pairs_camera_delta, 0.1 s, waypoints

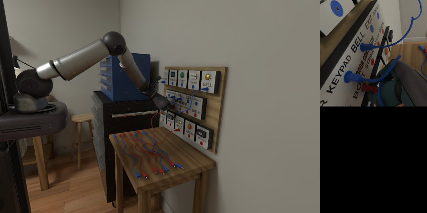R 75 5 1048, 57 47 67, 50 45 -74, 1, tips 11 34 123, 16 55 126, 6 45 63, -10 43 56, -22 42 51. Base. Camera 456, 4 -97 -23

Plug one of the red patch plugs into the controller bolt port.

position x=+2 y=-2 z=+2 rotation rx=+0.4 ry=-0.4 rz=-0.4 grip=-1 thumb thumb_x=+6 thumb_y=+21 thumb_z=-8 index index_x=+5 index_y=-24 index_z=-11 middle middle_x=+0 middle_y=+0 middle_z=+1 ring ring_x=+0 ring_y=+0 ring_z=+1 little little_x=+0 little_y=+0 little_z=+0 | base forward=+0 left=+0 turn_left=+0.0
